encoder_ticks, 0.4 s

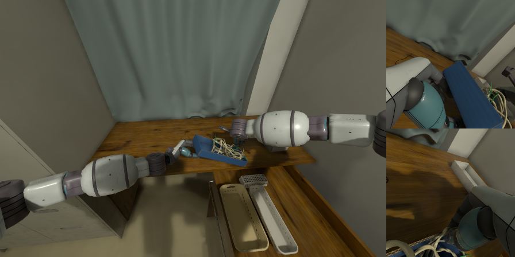R joints 109 44 -116 95 -131 73 -72, 788 -290 161, 0 -2 -100, 75 -66 1, 0, tips 22 55 152, 24 75 155, 9 55 82. L joints 72 47 -83 110 -4 -20 147, 692 -32 224, 10 -92 -37, -99 -11 0, 40, tips 21 -27 153, 30 -88 155, 6 -89 154. Torso joints 520. Base. Head 0 36. Camera 173 0 750, 81 0 -58, 0 -100 0
3284,2545,733,3134,558,2880,1225,0,22,55,152,24,75,155,9,55,82,2871,2588,1105,3298,2002,1825,3716,40,21,-27,153,30,-88,155,6,-89,154,520,0,0,2048,2049,2453

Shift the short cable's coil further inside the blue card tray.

3284,2543,734,3134,561,2882,1225,0,22,58,151,25,70,153,9,55,82,2887,2592,1083,3268,2015,1869,3698,40,21,-27,153,30,-88,155,6,-89,154,520,0,0,2048,2049,2452
